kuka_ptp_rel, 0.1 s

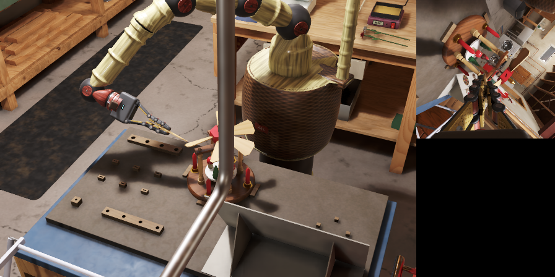R joints 29 58 11 66 44 105 80, 607 -107 210, -27 91 -32, -69 4 72, 2. Torso joints 290. Base. Camera 1538 907 1245, -59 -52 -62, -65 76 -3

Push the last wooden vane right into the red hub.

PTP_REL {A1 0.44, A2 -0.88, A3 1.10, A4 2.46, A5 2.14, A6 0.34, A7 0.75}
GRIP(0.0)
